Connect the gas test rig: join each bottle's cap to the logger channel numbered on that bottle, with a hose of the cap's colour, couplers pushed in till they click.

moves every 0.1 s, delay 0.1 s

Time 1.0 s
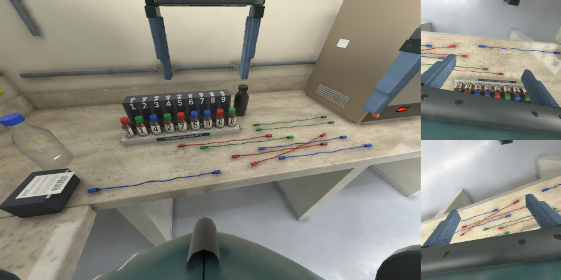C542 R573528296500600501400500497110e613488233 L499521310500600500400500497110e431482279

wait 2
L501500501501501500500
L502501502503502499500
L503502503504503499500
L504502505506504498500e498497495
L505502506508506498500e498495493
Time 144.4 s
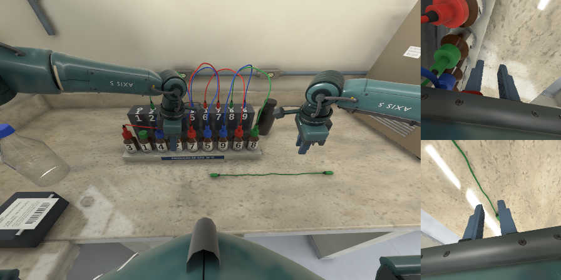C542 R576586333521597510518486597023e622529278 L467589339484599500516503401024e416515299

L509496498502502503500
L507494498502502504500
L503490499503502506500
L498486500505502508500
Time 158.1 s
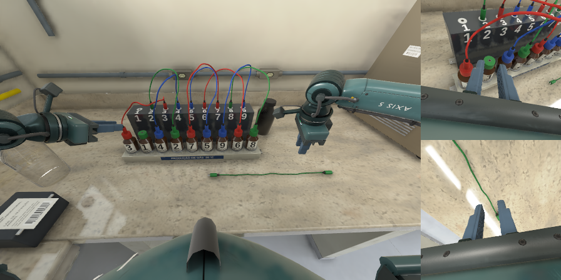C542 R576586333520597510518486597023e621529279 L424569341542551575587501450023e365541235

L467515493501500499500
L471514497
L481512504
L492510510
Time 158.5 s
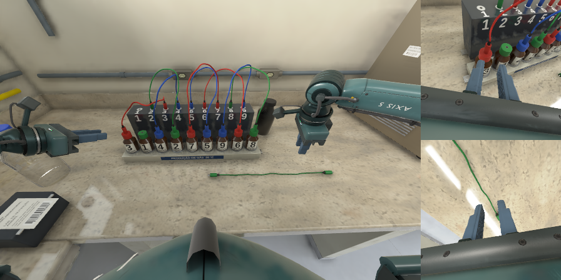C542 R576586333520597510518486597023e621529279 L411575338543550575587500450023e366547225

L503509515
L508507518
L508505515
L506503510
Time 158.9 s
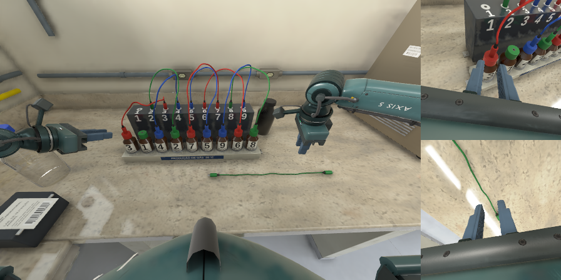C542 R576586333520597510518486597023e621529278 L412579345543550575586501450023e365544231

L503502505
hold
hold
hold
L502501503
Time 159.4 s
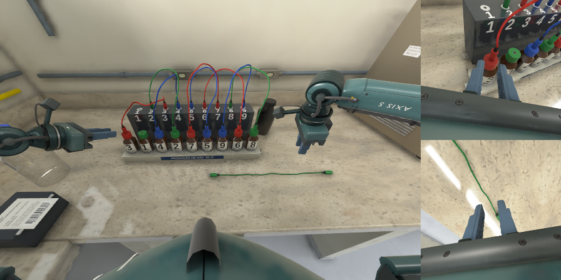C542 R576586333520597510518486597023e621529279 L414580347543550575586501450023e365542235

L504503506
L506505510
L508505513
L508504513
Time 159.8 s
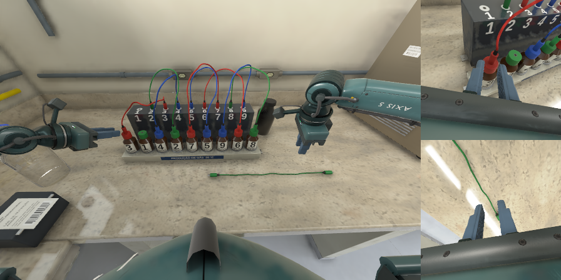C542 R576586333520597510518486597023e621529279 L416581350543550575586501450023e365541238

L507503511
L505502508
L503501506
hold
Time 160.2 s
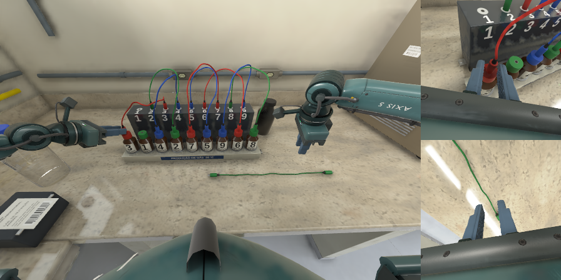C542 R576586333520597510518486597023e621529278 L418582354543550575586501450023e366538245

hold
L500500500
hold
L500500500500500500477
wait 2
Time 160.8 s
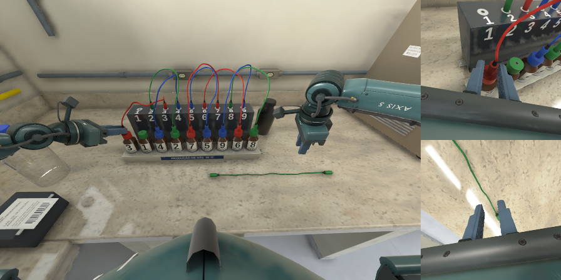C542 R576586333520597510518486597023e621529278 L418582355543550575586501450022e367538246

hold
hold
hold
hold
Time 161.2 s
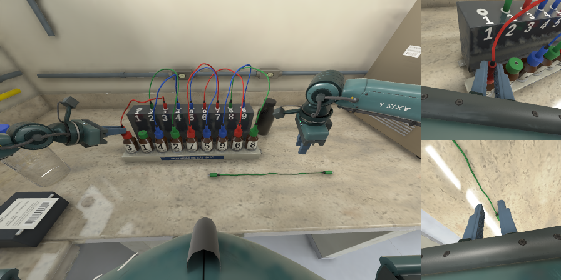C542 R576586333520597510518486597023e621529279 L419582354543550575586501450012e366538246

hold
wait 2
L499499500
L499499500501500501500
L499502500500500502500
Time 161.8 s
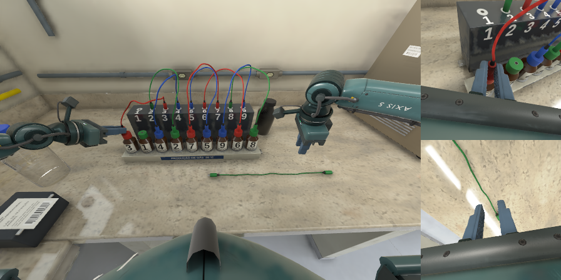C542 R576586333520597510518486597023e621529278 L419582354543550575586500450012e366538245

L499506500499500501500
L499511500498500501500
L499515500497499501500
L499519500495499501500e500504505
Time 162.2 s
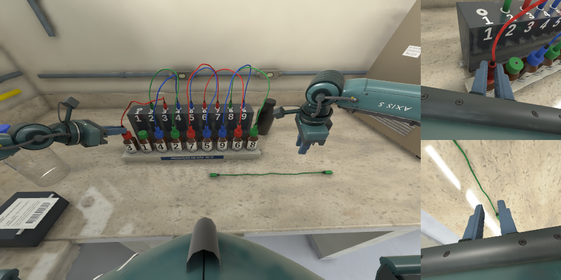C542 R576586334520597510518486597023e621529279 L418582355543550575586502449012e366538246

L498523500
L498524499
L498524499494500502500
hold
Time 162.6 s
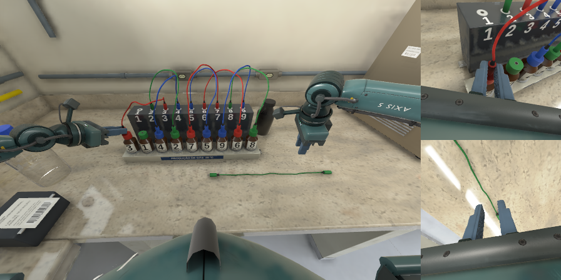C541 R576586334520597510518486597023e620530279 L418583355543548576587502450012e366539247

hold
L498517500494500502500
L499510500495500502500
L499505500498501501500
L499500500500501501500
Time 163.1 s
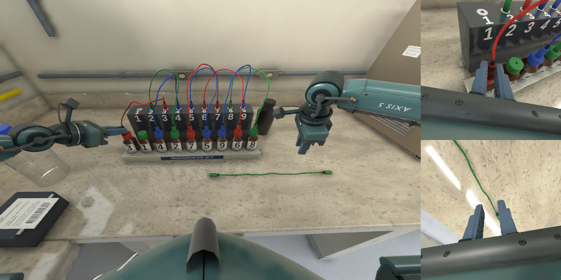C542 R576586333520597510518486597023e621529279 L418582355543549576587502450012e366539246

L499497500
L499496500
L499495500501499500500
hold
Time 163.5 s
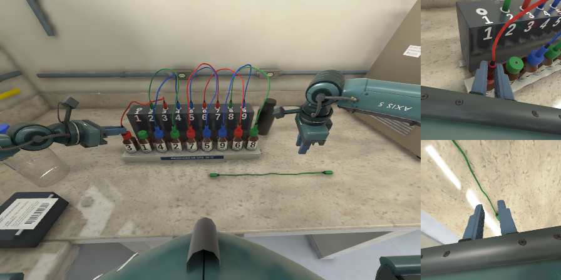C542 R576586333520597510518487597023e621529278 L419582354543550575586502449012e366539245

hold
L499495500501500500500
hold
hold
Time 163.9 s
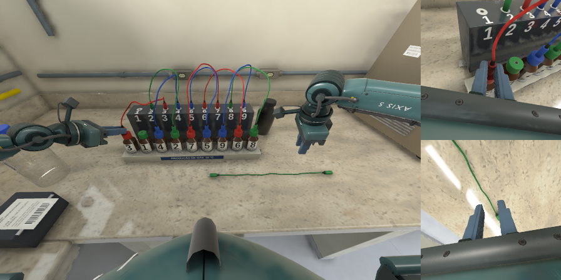C542 R576586333520597510518486597023e621529278 L419582354543550575586502450012e366539245

L499495500501500500511
hold
hold
hold
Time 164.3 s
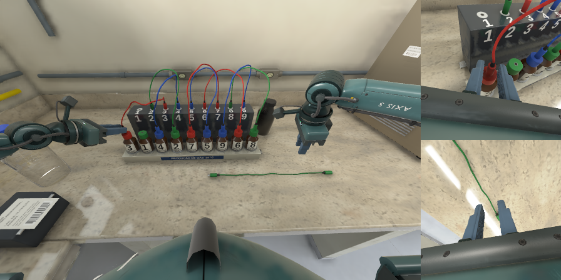C542 R576586333520597510518486597023e621529279 L418581354543549576586502450023e366539245

hold
L500500499
L499499498
L497495495
L495491491
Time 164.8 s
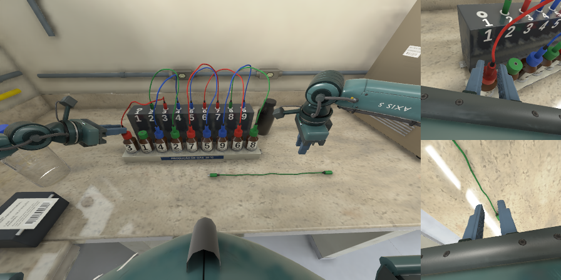C542 R576586333520597510518486597023e621529279 L418581354543549576586502450023e366539244

L492484484500501501500
L490478478498502503500
R503500499500500499500 L495477474496504508500
R506500499499499498500 L505479473493507512500
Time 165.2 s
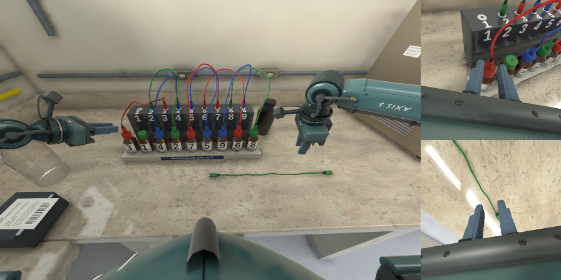C542 R576586333520597510518486597023e621529278 L415575348543551575586503449023e365541236

R511500499499498497500 L523489474490509516500
R515500499498498496500 L539499476488511519500
R519500499497498495500 L550507478487512521500
R520499499497497494500 L554510480487512522500e511468551
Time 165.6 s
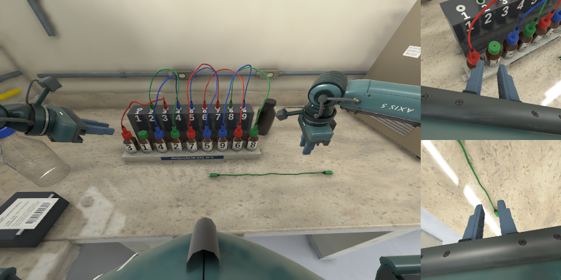C542 R579586333523597509516487598023e622530277 L421569338539566564579512440023e366539238

R520499499497497494500 L554510482487512522500
R520500498497497494500 L553509484486512522500
R520500498498497495500 L554510488486511522500
R520500499498497495500 L553510491486512522500e557460568
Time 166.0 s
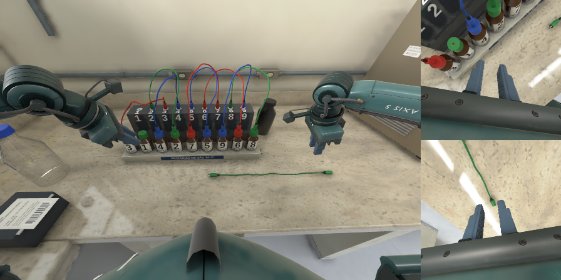C542 R589586332532595506510491599023e623530275 L446573329521588541559522422023e373524262

R520501499497497494500 L552509492487512521500e565465560
R519502498497497494500 L551510492488512520500
R517506498498497495500 L546515493489510518500
R514512499498498496500 L540519494490509516500
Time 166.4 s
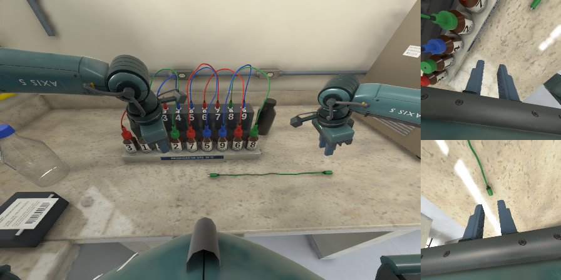C542 R597586332539592504505494600023e624531273 L468577326497598522537521410023e400510288

R513517500498498497500 L535524496491508514500
R512519500499498497500e502502497 L532527497492508513500
R511520499499499497500 L531529498493507512500
R511520499499499497500 L530529501493507512500
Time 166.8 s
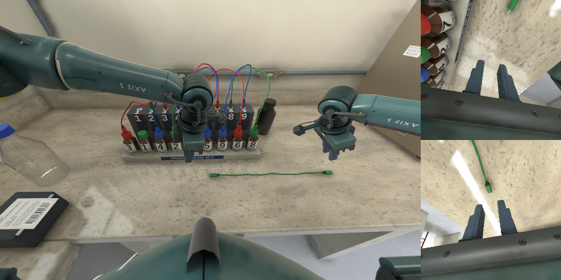C542 R603593331544590503502496600023e625533272 L483586324477597509522515404023e426512301

R511520499498498498500 L529528505493507511500
R511520499498498497500 L529528508493507511500
R510519500499499497500 L528526510494506511500
R509518500499499498500 L526524510495506510500
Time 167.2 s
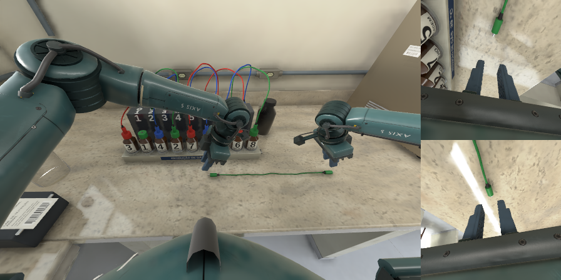C542 R608601331548588502499499600023e625535272 L496598325461592502510507401023e449521306

R508514500 L520518508496504507500
R505509499500499499500 L513512505497503505500
L506506503
R500501500 L502502501
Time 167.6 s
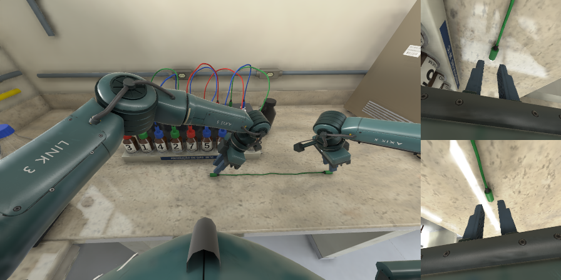C542 R611607331550587501498499600023e626537272 L505606328450587498504500400023e466532305

hold
hold
R502504500 L498504499
R504509500 L496508498
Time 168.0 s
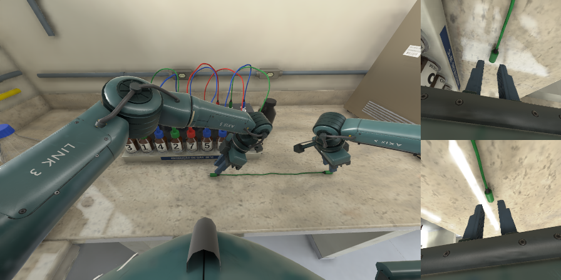C542 R611607331550587502498499600023e626537272 L505607329450587499503500400023e467532305

R506513499499500500500 L495513498
R505515500 L495514499500501500500
R503514500 L497513499
R501511500 L499510499
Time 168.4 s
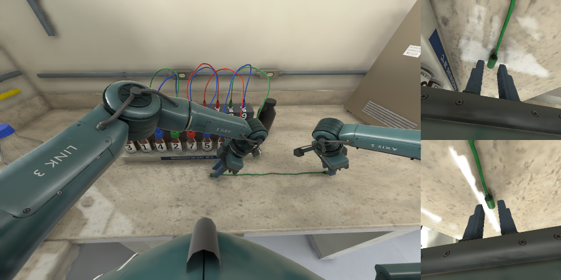C542 R613613330550587501498500600023e626538272 L503612328450587499502500400023e466534306

R500507500 L500508500
R500505500 L500505500
L500503500
hold
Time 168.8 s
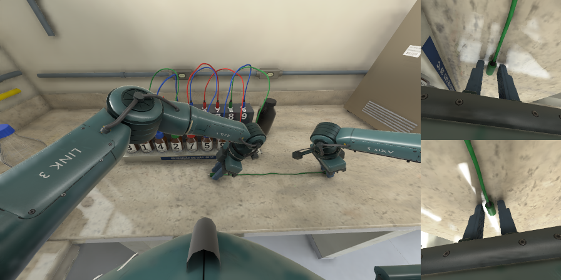C542 R614616330550587501498500600023e625539273 L503615328450587499502500400023e466536306

hold
hold
R500501500500501500477 L500500500500500500477
hold
hold
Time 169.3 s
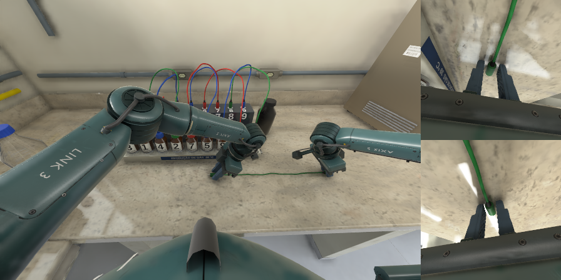C542 R613616331550587501498500600015e625539273 L503615328450587499502500400018e466536306

hold
hold
hold
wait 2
R501500499 L500498500
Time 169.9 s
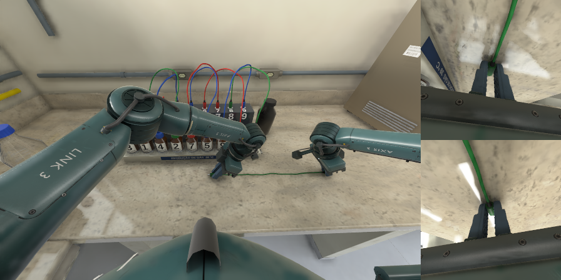C542 R613616331550587501498500600012e625539273 L503615328450587499502500400012e466536306

R500497499 L501496500
R498491500 L500490499
R494482501500500501500 L499482498500499499500
R485476500502501504500 L493476495501498496500e482477502
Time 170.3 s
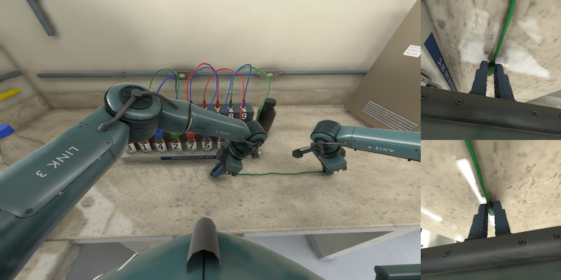C542 R613613330550587501498500600012e625539273 L503612327450587499502500400012e465535306

R471472500504504508500 L485473490502497492500e465469503
R457472500505506512500 L474472487504497487500
R445473500507507516500e497490504 L466473486505496483500
R440474498508508518500e496490505 L461474487505494481500
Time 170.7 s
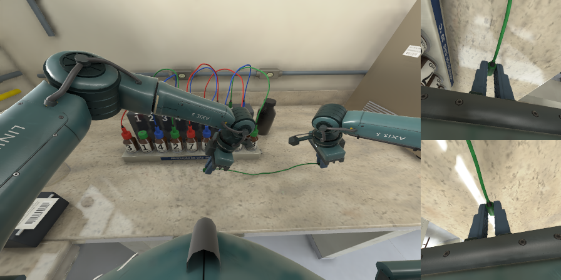C542 R602603331540591503504495600012e625536272 L497603324460592501505504400012e451523307

R438474497508509519500e496490505 L461474489504494481500
R438475496508509519500 L460474492505494481500
R437474496508508519500 L460474493505495481500
R438475497508508519500 L460475495505495481500
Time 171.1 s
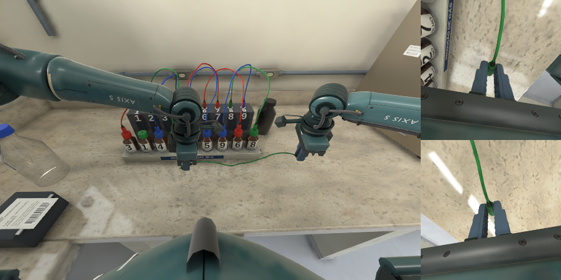C542 R576592330516598511519486597012e623532275 L481591320487599507515509402012e417514300

R437478499508508518500 L460477497505495482500
R437483503507507517500e484491520 L459480502505495483500
R435487507507507516500e479491525 L457484508505496485500
R434490510507507515500e474493529 L456487512504496485500
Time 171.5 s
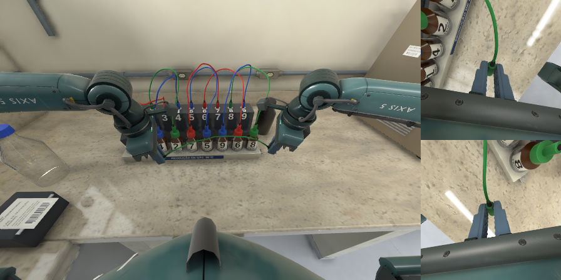C542 R545582330489597523535482592012e619529281 L461581319516597516526511404012e388518281

R434493511506506514500e471495530 L457489513504496486500
R435492512506506514500 L457489514504496486500
R435492512507506515500 L456489514504496486500
R434492513507507515500 L455488514504496486500
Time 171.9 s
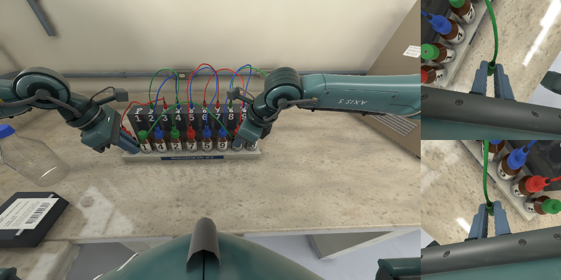C542 R517578334473590533548483586012e606526294 L443576324535591523534510406012e372528260

R435492513507507514500 L456488514505496486500
R435492513507506514500e457501523 L456488514505496486500
R435491513507506514500e456501520 L456488513504496486500
R436491513507506514500 L456488516504496486500
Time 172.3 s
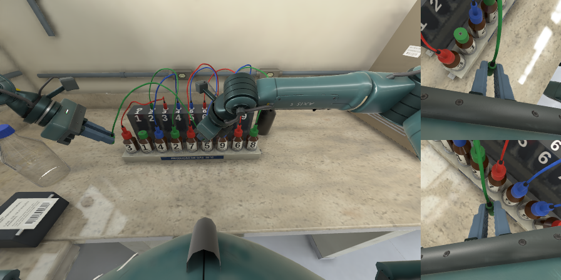C542 R489575339459580544559486580012e589527305 L424571330551580531541509409012e367536245

R438491512507507514500 L458489520504496487500
R442491511506506513500 L460489528504496488500
R448492509506505512500 L463489537504497489500
R453493508506505511500e461508505 L467490546503497490500e509489535
